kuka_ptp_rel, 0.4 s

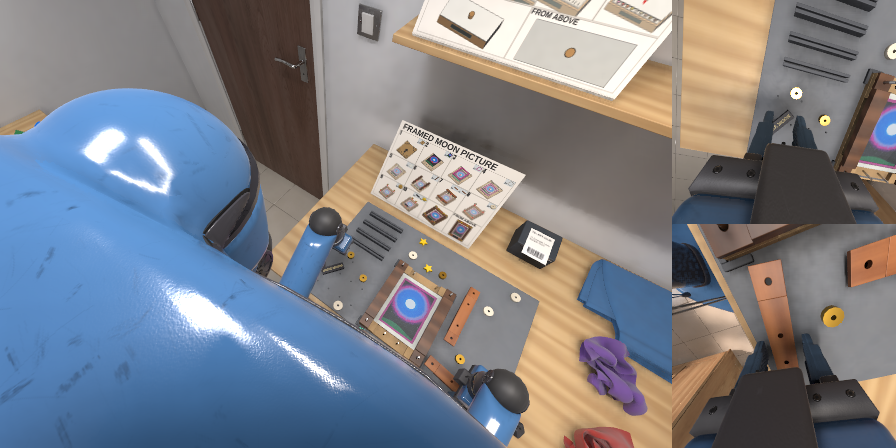R joints -1 -23 117 0 -94 -88, 292 -211 29, 0 0 -100, 100 -2 0, 50. L joints 16 -20 131 2 -97 -6, 348 280 124, 24 2 -97, 16 -99 2, 30. Torso joints 732. Base. Camera 80 46 862, 38 35 -86, 68 -74 0

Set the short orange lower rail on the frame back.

R: PTP_REL {A1 0.01, A2 0.04, A3 -0.08, A4 0.00, A5 0.00, A6 0.00}
R: GRIP(9.9)
